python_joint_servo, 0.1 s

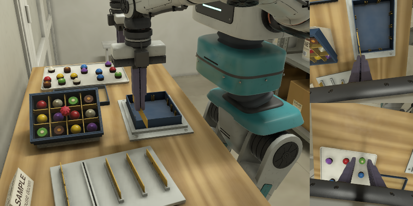R joints 108 82 -105 131 94 -91 57, 323 -334 87, 0 0 -100, 14 99 0, 37. L joints 113 26 -112 110 -75 73 -19, 401 87 90, 1 1 -100, -99 11 0, 1. Torso joints 364. Base. Camera 647 807 475, -33 -83 -45, -93 37 0
right.servo_j([1.877, 1.430, -1.828, 2.287, 1.633, -1.582, 0.994])
right.gripper.move(0.037)
left.servo_j([1.964, 0.460, -1.953, 1.915, -1.302, 1.280, -0.333])
left.gripper.move(0.001)
torso.move(0.364)
base.move(0.000, 0.000, 0.000)

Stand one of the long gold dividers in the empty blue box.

right.servo_j([1.877, 1.431, -1.828, 2.287, 1.633, -1.581, 0.993])
left.servo_j([1.962, 0.340, -1.926, 1.925, -1.288, 1.250, -0.225])
left.gripper.move(0.000)
